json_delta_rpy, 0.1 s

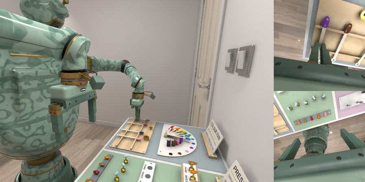R 385 -141 180, 0 0 -100, 0 -100 0, 110. L 403 311 24, 0 0 -100, 7 -100 0, 7. Base. Camera 653 -420 366, -32 92 -23, 94 34 2

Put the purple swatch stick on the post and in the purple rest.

{"left": {"position": {"x": 9.4, "y": -5.3, "z": 5.1}, "rotation": {"roll": 0.0, "pitch": 0.0, "yaw": -0.5}}}
